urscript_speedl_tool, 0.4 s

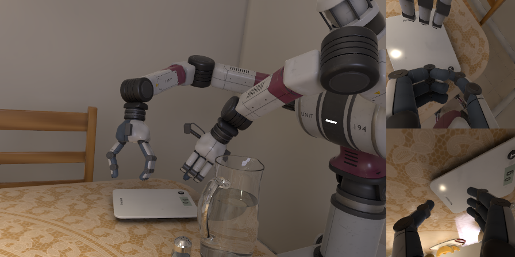R -137 314 851, 5 95 -30, 99 -9 -11, 66, tips 0 -43 145, 23 40 147, 0 41 146, -23 41 146. L 23 313 885, -47 86 18, 18 -10 98, 0, tips 0 0 145, 23 -11 109, 0 -11 108, -23 -11 109. Camera 392, 2 19 98, 99 -12 0

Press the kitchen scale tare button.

speedl(in_tool([0.029, 0.034, 0.072, 0.00, 0.00, 0.00]), a=5) # right
rq_move(123) # right
set_thumb([0.000, 0.000, 0.000]) # right
set_index([0.000, 0.000, 0.000]) # right
set_middle([0.000, 0.000, 0.000]) # right
set_ring([0.000, 0.000, 0.000]) # right
speedl(in_tool([-0.027, 0.011, -0.008, 0.00, 0.00, 0.00]), a=5) # left
rq_move(255) # left
set_thumb([0.000, 0.000, 0.000]) # left
set_index([0.000, 0.000, 0.000]) # left
set_middle([0.000, 0.000, 0.000]) # left
set_ring([0.000, 0.000, 0.000]) # left
